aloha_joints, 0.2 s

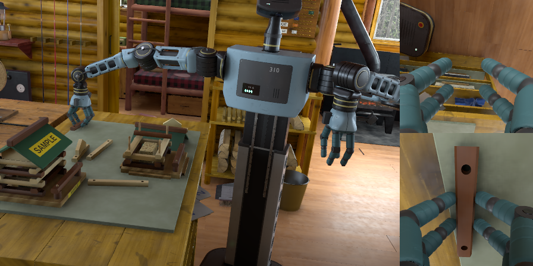R joints 76 97 -120 37 -51 66 11, 143 -787 25, 0 -1 -100, -17 99 -1, 19, tips 18 -18 130, 19 17 129, -19 16 129, -19 -20 130. L joints 94 54 -79 91 -87 104 59, 505 287 236, 0 0 -100, 93 37 0, 32, tips 19 24 131, 19 -24 131, -19 -24 131, -19 24 131. Torso joints 773. Base. Camera 1575 269 629, -89 -31 -34, -35 93 8
[1.648, 0.950, -1.382, 1.585, -1.519, 1.817, 1.028, 0.29, 0.019, 0.024, 0.131, 0.019, -0.024, 0.131, -0.019, -0.024, 0.131, -0.019, 0.024, 0.131, 1.329, 1.693, -2.100, 0.643, -0.894, 1.157, 0.198, 0.17, 0.018, -0.018, 0.130, 0.019, 0.017, 0.129, -0.019, 0.016, 0.129, -0.019, -0.020, 0.130, 0.773, 0.000, 0.000, 0.000]

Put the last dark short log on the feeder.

[1.649, 0.949, -1.382, 1.585, -1.519, 1.818, 1.029, 0.29, 0.019, 0.024, 0.131, 0.019, -0.024, 0.130, -0.019, -0.024, 0.131, -0.019, 0.024, 0.131, 1.328, 1.690, -2.110, 0.643, -0.886, 1.156, 0.195, 0.03, 0.018, -0.017, 0.129, 0.019, 0.014, 0.129, -0.019, 0.015, 0.128, -0.019, -0.014, 0.129, 0.772, 0.000, 0.000, 0.000]
